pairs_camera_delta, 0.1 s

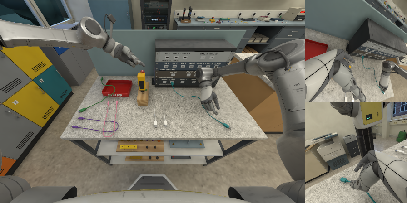R 375 49 593, 59 79 16, -63 58 -52, 17, tips 15 27 134, 17 74 135, 7 46 80, -11 44 71. L -54 -192 512, 85 52 11, 0 21 -98, 74, tips 9 10 133, 17 -112 134, 6 -47 80, -11 -43 72. Base. Head 0 48. Camera 1411, 0 -67 -75

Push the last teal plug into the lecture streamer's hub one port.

R: position x=-4 y=+20 z=+17 rotation rx=+0.2 ry=+1.2 rz=+2.2 grip=-1 thumb thumb_x=+0 thumb_y=+0 thumb_z=+0 index index_x=+0 index_y=-1 index_z=+0 middle middle_x=+0 middle_y=+0 middle_z=-1 ring ring_x=+0 ring_y=+0 ring_z=+0 | L: position x=+0 y=+0 z=+0 rotation rx=+0.0 ry=+0.1 rz=+0.0 grip=+1 thumb thumb_x=+0 thumb_y=+0 thumb_z=+0 index index_x=+0 index_y=+0 index_z=+1 middle middle_x=+0 middle_y=+0 middle_z=+0 ring ring_x=+0 ring_y=+0 ring_z=+0 | base forward=+0 left=+0 turn_left=+0.0 | head pan=+0.0 tilt=-0.2
